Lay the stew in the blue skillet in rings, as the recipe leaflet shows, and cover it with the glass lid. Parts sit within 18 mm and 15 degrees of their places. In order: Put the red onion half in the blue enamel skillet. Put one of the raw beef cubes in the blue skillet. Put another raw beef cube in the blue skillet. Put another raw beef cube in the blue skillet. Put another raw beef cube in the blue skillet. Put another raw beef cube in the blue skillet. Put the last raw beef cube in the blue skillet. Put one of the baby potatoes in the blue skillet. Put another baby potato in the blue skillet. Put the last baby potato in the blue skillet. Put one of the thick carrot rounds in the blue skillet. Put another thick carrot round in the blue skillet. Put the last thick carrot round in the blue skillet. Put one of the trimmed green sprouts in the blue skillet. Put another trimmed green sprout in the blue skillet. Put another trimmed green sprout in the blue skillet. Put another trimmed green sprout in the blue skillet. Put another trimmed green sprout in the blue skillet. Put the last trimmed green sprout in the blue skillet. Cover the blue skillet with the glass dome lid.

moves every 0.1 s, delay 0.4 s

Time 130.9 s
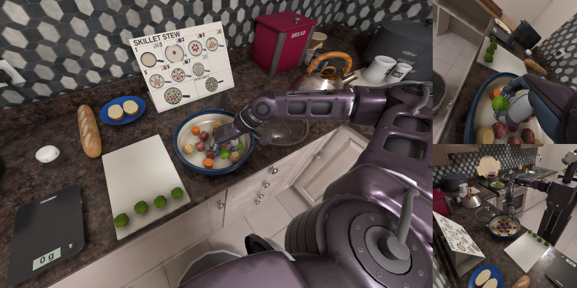C552 R506612331500600500400500492026t512521604i520560605m506559605r492535547l482536543e587551309

R500529500
R499525499
R499516499
R500507499
R500502499
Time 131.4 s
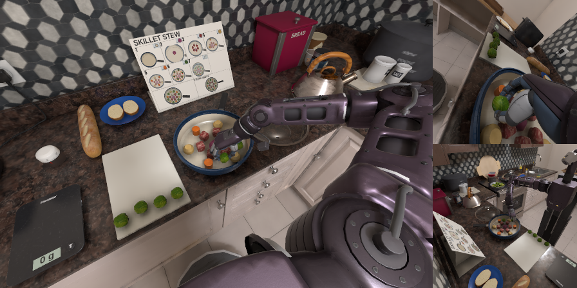C552 R507621331500600500400500492026t512521604i520560605m506559605r492535547l482536543e586552310

hold
hold
Rt500504500i500498500m500498500
Rt500499500i500499500m500499500
Rt500498500i500502500m500502500
Rt500497500i500504500m500504500
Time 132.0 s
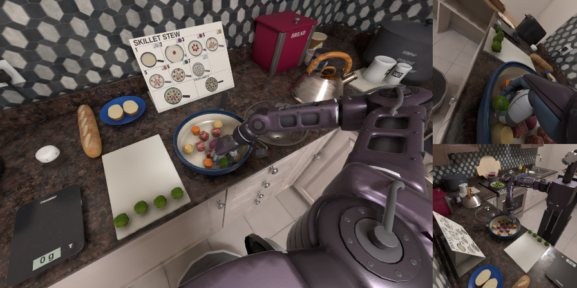C552 R507627331500600500400500492026t512521604i520560605m506559605r492535547l482536543e585554312

hold
Ri500501500
Rt500498500r500500501l500500501
Ri500501500l500500502
R499494499t501498500i500501500r500499505l500499503
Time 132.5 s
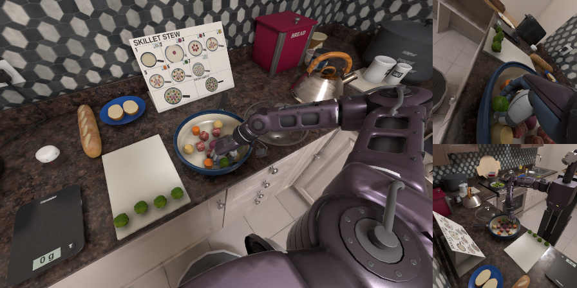C552 R507627331500600500400500492031t512518604i520562605m506561605r492535547l482536543e585554312

R499483499m500501500r500499504l501498505
R496469497
R490458493t500499500r500500502l500499502
R479462485l500500501
R464478476r500500502l500500501
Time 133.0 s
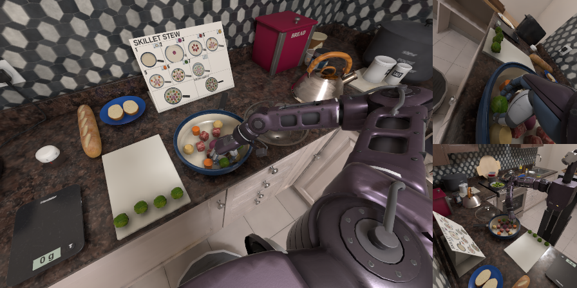C552 R507625331500600500400500492035t512516604i520564605m506563605r492534551l481535545e585554312

R453494470
R450501468r500500502
R451502467
R451502466
R451501466e443493527
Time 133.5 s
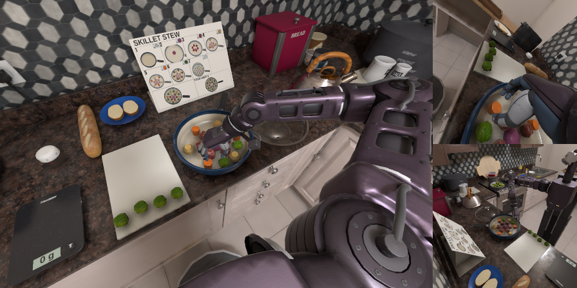C552 R496610324500600500400500492037t513515604i520564605m506564605r492534554l482533549e583551313

R450501466l500499501e438494523
R451501467
R451502467
R451502467
R451502467
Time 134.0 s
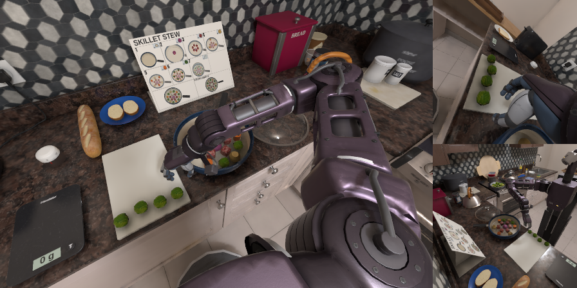C552 R471611307500600500400500492037t513515604i520564605m506564605r492534555l482533549e559551327

R453502468e440510494
R455502469e442507489
R464505474
R477509483
R489509492
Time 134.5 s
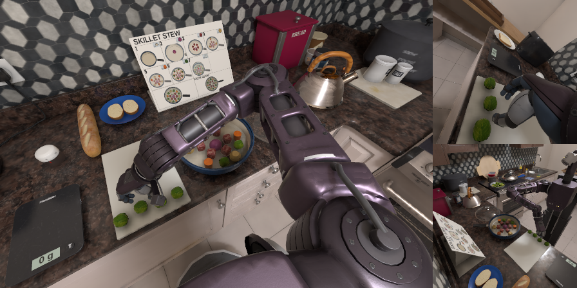C552 R447611291500600500400500492037t513515604i520564605m506564605r492534555l482532550e527554332

hold
hold
R500500499
hold
hold
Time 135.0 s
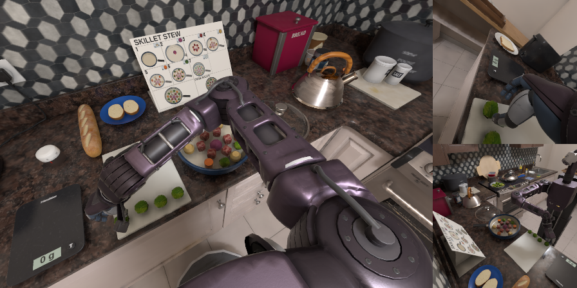C552 R434615282500600500400500492037t513515604i520564605m506564605r492534555l482532550e508559328

hold
hold
R501500499
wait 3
R499510499t500496500i500504500m500504500
R499520499
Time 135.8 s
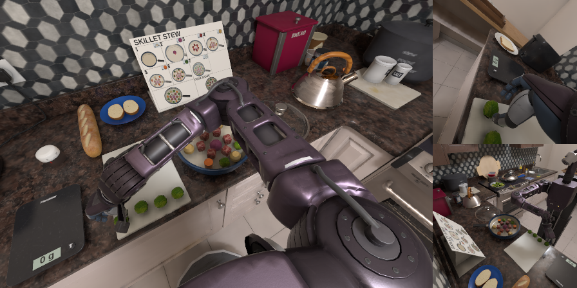C552 R434615282500600500400500492037t513515604i520564605m506564605r492534555l482532550e508560328

R499523498
R500519498
R500512499
hold
hold
hold
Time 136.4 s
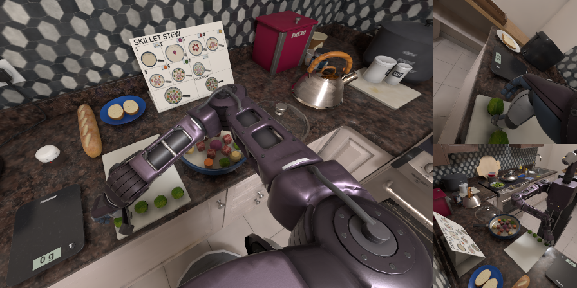C552 R434621282500600500400500492044t513511604i520568605m506568605r492534555l482532550e508564327

Rt500506500i500495500m500495500
hold
Ri500495500m500495500
Rt500504500i500495500m500495500
Rt500504500i500495500m500495500
Rt500499500i499500500m499500500
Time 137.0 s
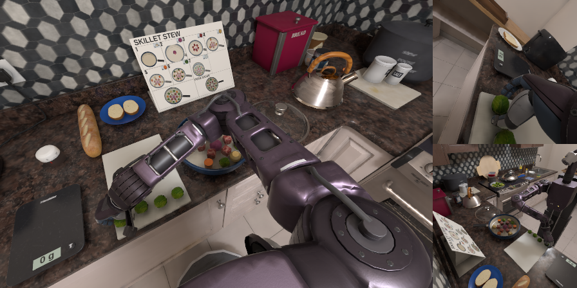C552 R434625282500600500400500492042t513512604i520567605m506567605r492534555l482532550e508567326

Rt500505499i499499499m500499499r500500499l501500499
Rt501510498i499497499m500497499r500500497l501500498
R499494499
R499484499i500495500m500495499l501500498
R501470502r500500498l501500498e501475505
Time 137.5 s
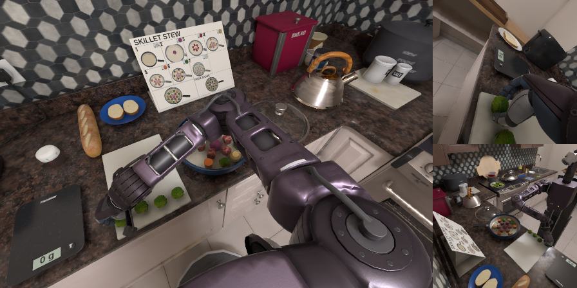C552 R434624282500600500400500492033t512516605i520561605m505561605r492534555l482532550e508567326

R505458507500501500500r500500498e508465508
R512460518500503500500r500500498l500500498
R520475533500504500500
R527491544500504499500t500508499i500495499m499496499r500500498l500500498
R529497548500503499500
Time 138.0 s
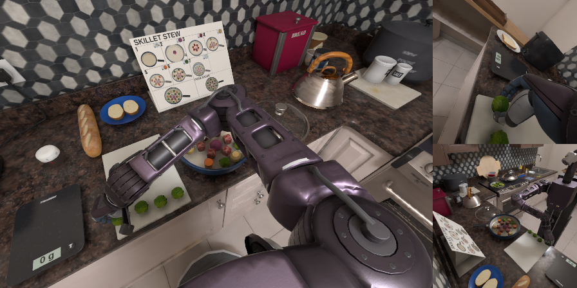C552 R434618282500600500400500492030t513518604i520561605m506561605r492534552l483532547e508562327

R529499549500503500500m500496499r500500498l500501498
R528500548500504500500e545492501
R528500547500504500500t501509499i499495499m500496499r499501499
R528500547501504500500
R528500548501504499500t501506499i499496499m500497499l500501500
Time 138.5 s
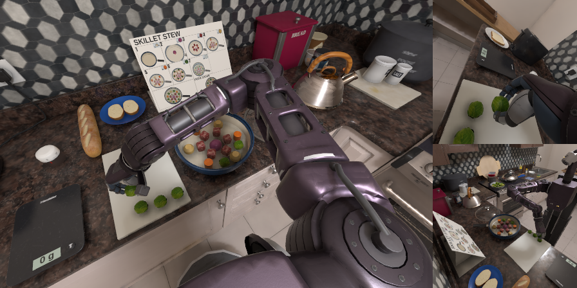C552 R444607300500600500400500498028t512519604i520560605m505559605r492534549l483533545e526551332

R529500548500504499500r500501500
R528500548500503500500t501507498i499495499m500496499
R528500548500503500500t501509498
R528500548501504499500r500501499
R528499547501504499500l500501499e515501496
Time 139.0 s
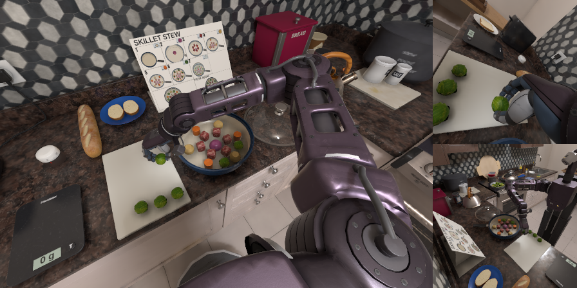C552 R459607325500600500400500505027t512520605i520559605m505559605r491535548l482534543e547549331

R529499548501504500500e512502496
R528499547501503500500e506504498
R528501547500503500500e502508499
R527502546501503500500e496508502
R522508537501503499500
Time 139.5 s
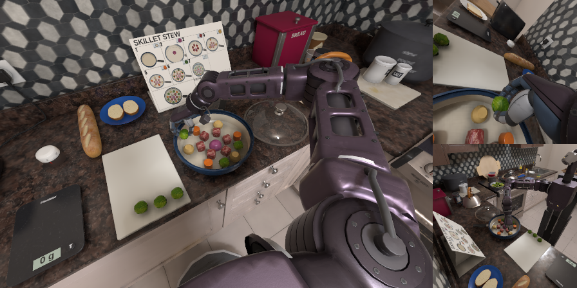C552 R474608350500600500401500511026t512520604i520559605m505558605r492536547l482535543e558550328

R513513521501503499500
R505513508
R500506501t501507499m500498500
Rt501505499i500497500r500500501l500499501
hold
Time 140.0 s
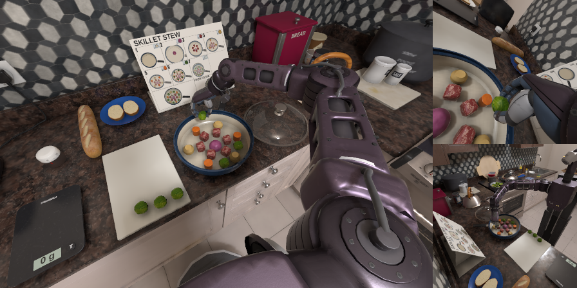C552 R487609373500600500401500517026t512520604i520559605m505558605r492536547l482535543e558554327

hold
R500499499l501500501
hold
R500505499
R500513498
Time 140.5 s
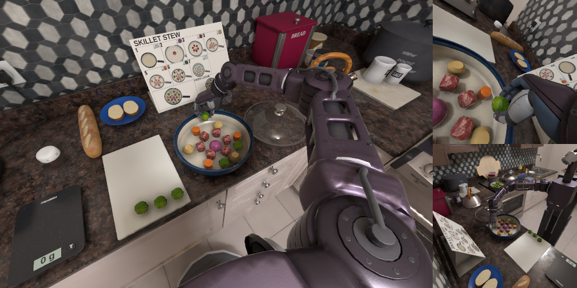C552 R489613376500600500402500518026t513520604i520559606m505559605r492536548l482535543e557556328

R499522498
R499528499
R500527499
R500520499
R500511498
hold
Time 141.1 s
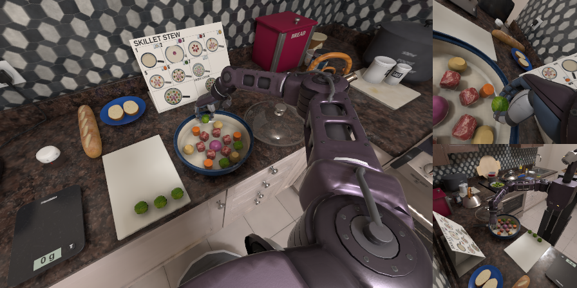C552 R489618376500600500402500518027t513520604i520559606m505559605r492536548l482535544e557558328

hold
hold
hold
hold
Rt500504499i500497499m500498499r500499501
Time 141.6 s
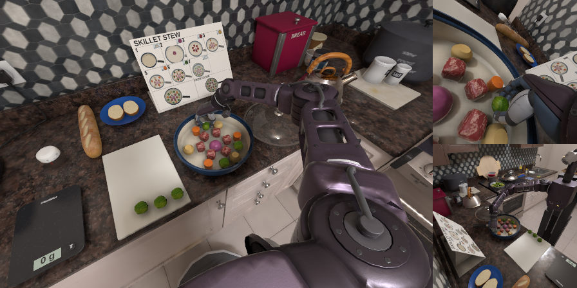C552 R489627376500600500402500518027t513520604i520559606m505559605r492536548l482535544e555563328

Rt500501500i500499500m500499500r500499500
Rt500499500i500501500m500501500r500500499
Rt500497500i500504500m500504500r500501499
Rt500496500i500505500m500505500
hold
Rt500499500
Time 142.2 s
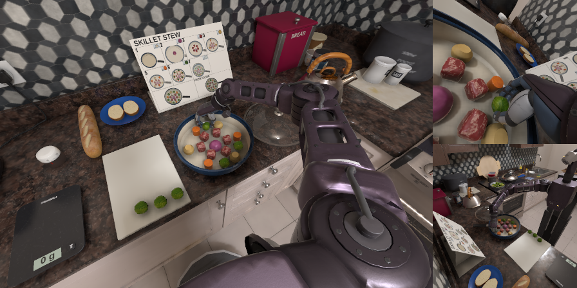C552 R489627376500600500402500518027t513519604i520559605m505558605r492535549l482535544e555563328

Rm500502500
R499498499
R499489499
R499477498e504486502
R496463494r500500501l500500501e509479500
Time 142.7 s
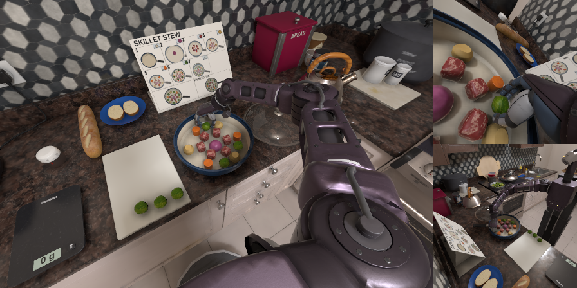C552 R489627376500600500402500518036t512515604i520564606m505563605r492536548l482535544e555563328

R493457487500499500500r500500503l500500502e510476499
R486467472t500499500r500498505l500500503
R479484458500499500500r500499503
R474497450500499500500l501498503
R473500449499498500500r500500502
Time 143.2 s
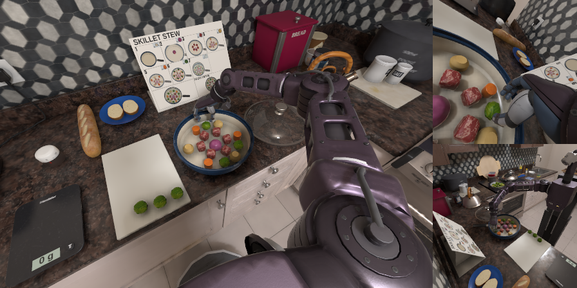C552 R488615374500600500402500518037t512515604i520564606m505564605r492536549l482535545e557557328

R473502448499498500500l500499502
R473501449e491494503
R473501448500499501500r500500501e486496505
R474501449499498500500e483499506
R474502449r500499501e480503507
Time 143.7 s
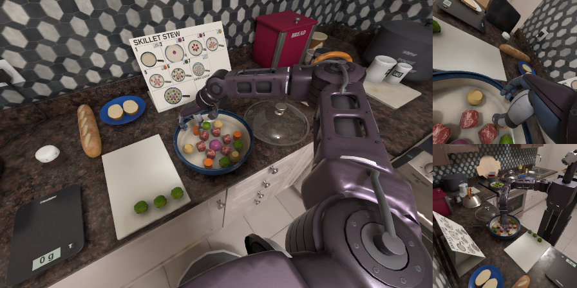C552 R477610353500600500401500516038t512514604i520564606m505564605r492535554l483533549e560551327

R474502450500499500500e475504507
R474501449500499501500
R473501448
R473501449499499500500
R473502450500498500500
